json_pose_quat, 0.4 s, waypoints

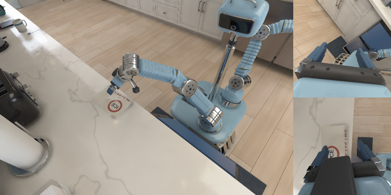R -330 -567 1004, -56 -12 -82, -22 98 0, 94. L 381 294 964, 35 -73 -59, -74 -60 30, 94. Camera 224 -837 1591, -49 41 -76, 71 70 -8
{"right": {"position": [-0.330, -0.567, 1.004], "rotation": [0.301, 0.103, -0.948, 0.032], "gripper": 0.094}, "left": {"position": [0.381, 0.294, 0.964], "rotation": [0.308, 0.831, -0.325, 0.330], "gripper": 0.094}}

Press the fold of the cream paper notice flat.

{"right": {"position": [-0.285, -0.555, 1.010], "rotation": [0.284, 0.221, -0.931, 0.065]}, "left": {"rotation": [0.308, 0.831, -0.325, 0.329]}}
